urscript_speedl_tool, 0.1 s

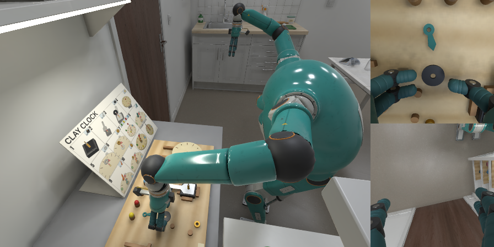R 312 382 1286, 0 100 0, -37 0 -93, 126, tips 0 -75 146, 12 74 147, -12 74 147. L -85 615 311, 1 100 0, 24 0 97, 42, tips 0 30 130, 12 -29 131, -12 -29 131. Base. Camera 645, -2 61 80, 100 3 0

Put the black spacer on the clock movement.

speedl(in_tool([0.000, 0.000, 0.000, 0.00, 0.00, 0.00]), a=5) # right
rq_move(0) # right
set_thumb([0.000, 0.000, 0.000]) # right
set_index([0.000, 0.000, 0.000]) # right
set_middle([0.000, 0.000, 0.000]) # right
speedl(in_tool([0.001, 0.000, 0.059, 0.00, 0.00, 0.00]), a=5) # left
rq_move(169) # left
set_thumb([0.000, 0.000, 0.000]) # left
set_index([0.000, 0.000, 0.000]) # left
set_middle([0.000, 0.000, 0.000]) # left
set_base([0.000, 0.000, 0.00])
